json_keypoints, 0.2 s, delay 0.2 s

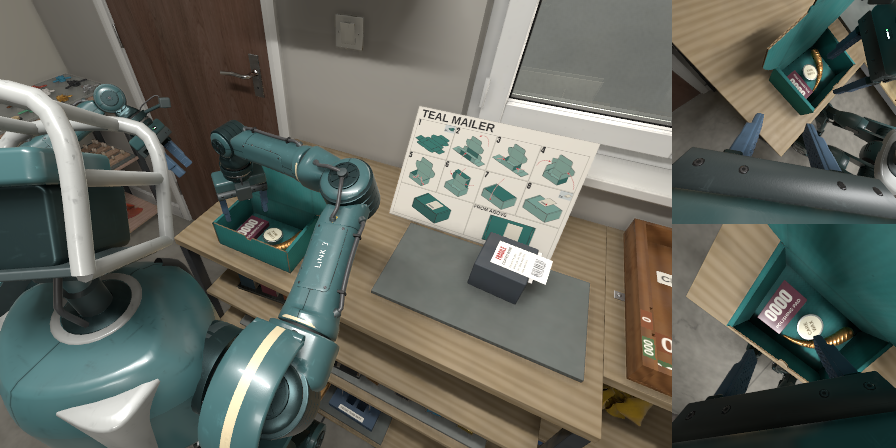R 435 98 123, 6 9 -99, 72 -69 -2, 80. L 465 296 183, 12 -57 -81, -86 -47 20, 56. Base. Camera -87 -375 701, 66 30 -69, 39 -92 -2
{"right": {"points": [427.0, 87.1, 242.4, 398.4, 131.8, 123.9, 470.6, 63.2, 122.4]}, "left": {"points": [450.8, 364.1, 280.3, 432.8, 278.1, 190.3, 498.0, 313.4, 175.3]}, "base": [0.0, 0.0, 0.000]}

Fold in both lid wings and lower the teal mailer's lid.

{"right": {"points": [408.8, 79.4, 235.6, 397.2, 129.3, 116.2, 428.7, 34.9, 115.2]}, "left": {"points": [555.5, 354.1, 256.9, 520.3, 262.6, 178.0, 595.3, 270.4, 171.7]}, "base": [0.2, 0.0, 0.000]}
